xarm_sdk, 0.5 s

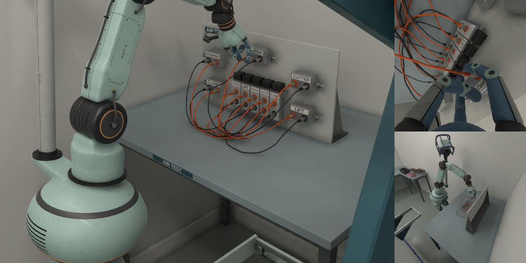R 582 43 254, 44 1 -90, 90 3 44, 26, tips 0 28 102, 15 8 146, -15 9 147. Base. Camera -644 -1115 778, 59 68 -43, 74 -67 -4
arm.set_servo_cartesian([581.6, 43.2, 254.4, 153.8, 0.3, 91.6])
arm.set_gripper_position(155)
arm.move_thumb(0.0, 28.1, 101.9)
arm.move_index(15.4, 8.0, 146.4)
arm.move_middle(-15.1, 8.6, 146.7)
base.move(0.0, 0.0, 0.0)

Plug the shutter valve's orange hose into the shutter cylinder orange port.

arm.set_servo_cartesian([581.6, 43.6, 254.7, 153.8, 0.3, 91.6])
arm.set_gripper_position(0)
arm.move_thumb(0.0, 28.0, 102.0)
arm.move_index(3.5, 1.8, 140.6)
arm.move_middle(-3.1, 1.7, 140.8)
